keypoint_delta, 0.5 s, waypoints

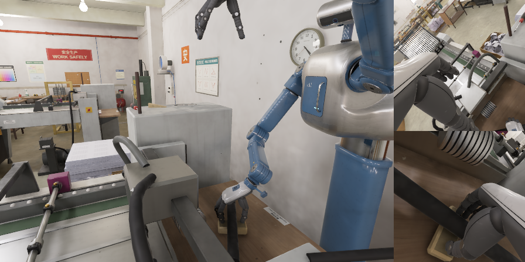R 170 700 895, 1 100 1, -100 1 8, 73, tips 21 19 176, 30 114 178, 6 114 178, -18 114 173, -39 117 155. L 94 -142 898, 0 100 0, 100 0 4, 136, tips 21 16 175, 30 -148 177, 6 -149 178, -18 -150 173, -40 -147 146. Camera 1725, 0 27 96, 100 1 0

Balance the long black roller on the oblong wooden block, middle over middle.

R500424499537498499465500505t500483500i500519500m500518500r500518500l500518497 L500500500
